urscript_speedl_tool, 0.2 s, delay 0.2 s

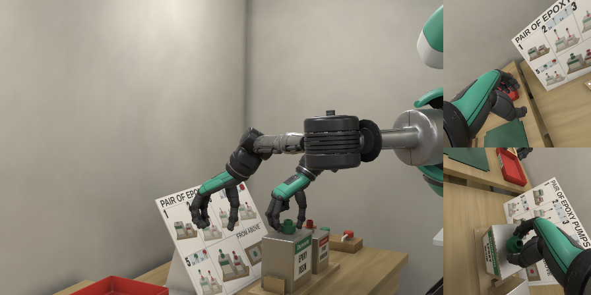R 180 496 1790, 2 100 1, -94 2 -33, 45, tips 16 16 125, 24 76 125, 6 76 126, -10 41 59, -22 41 54. L -5 428 1556, 1 100 0, 89 -1 -45, 48, tips 15 -16 124, 21 -78 125, 4 -79 125, -12 -79 122, -27 -81 109. Base. Camera 674, 0 16 99, 100 -1 0

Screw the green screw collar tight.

speedl(in_tool([-0.006, -0.001, 0.000, 0.02, -0.05, -1.90]), a=5) # right
rq_move(136) # right
set_thumb([0.000, 0.000, 0.000]) # right
set_index([0.000, 0.000, 0.000]) # right
set_middle([0.000, 0.000, 0.000]) # right
set_ring([0.000, 0.000, 0.000]) # right
set_little([0.001, 0.004, 0.005]) # right
speedl(in_tool([0.000, 0.000, 0.000, 0.00, 0.00, 0.00]), a=5) # left
rq_move(128) # left
set_thumb([0.000, 0.000, 0.000]) # left
set_index([0.000, 0.000, 0.000]) # left
set_middle([0.000, 0.000, 0.000]) # left
set_ring([0.000, 0.000, 0.000]) # left
set_little([0.000, 0.000, 0.000]) # left
set_base([0.000, 0.000, 0.00])
